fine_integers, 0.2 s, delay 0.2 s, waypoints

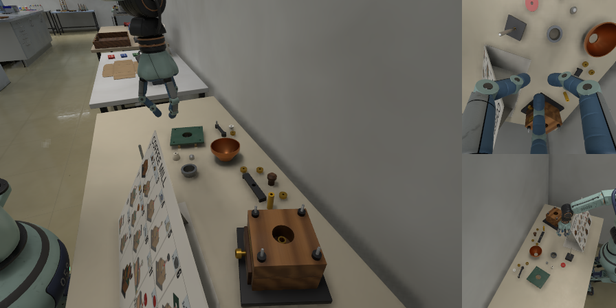R 373 144 1039, 4 -2 -100, 99 -16 4, 29, tips 0 -23 146, 19 12 147, -20 11 147. Base. Camera 316 -458 1303, 30 76 -57, 93 -37 -1
37278,14391,103906,23637,20052,206,2941,0,-2277,14648,1942,1153,14663,-1969,1142,14662,0,0,0

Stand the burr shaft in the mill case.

29715,17422,99525,23849,19739,272,2882,0,-2249,14676,2011,1141,14697,-2035,1194,14664,19,-30,-4
